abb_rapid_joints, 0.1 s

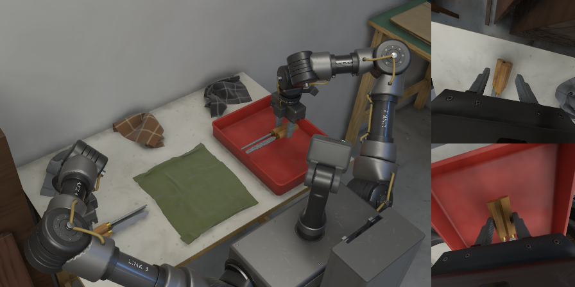R joints 148 38 -128 117 -73 39 71, 441 -308 90, 0 0 -100, -100 2 0, 40. L joints 141 43 -131 106 -79 33 51, 482 377 62, 1 0 -100, 100 -2 1, 56. Torso joints 454. Base. Camera -387 659 1212, 56 -46 -69, -61 -79 3
T_ROB_R: MoveAbsJ [147.6,38.0,-128.3,116.8,-72.8,38.8,70.6], vmax, fine, tool0;
T_ROB_R: g_MoveTo 39.8;
T_ROB_L: MoveAbsJ [141.5,43.2,-130.9,105.7,-78.7,33.1,51.5], vmax, fine, tool0;
T_ROB_L: g_MoveTo 55.6;
Set_torso [454.2];
Set_base [0.0,0.0,0.0];

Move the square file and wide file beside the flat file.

T_ROB_R: MoveAbsJ [147.1,34.8,-126.2,117.9,-69.9,39.8,76.4], vmax, fine, tool0;
T_ROB_R: g_MoveTo 33.4;
T_ROB_L: MoveAbsJ [141.5,43.3,-130.9,105.7,-78.7,33.1,51.5], vmax, fine, tool0;
Set_base [-0.2,0.0,0.0];
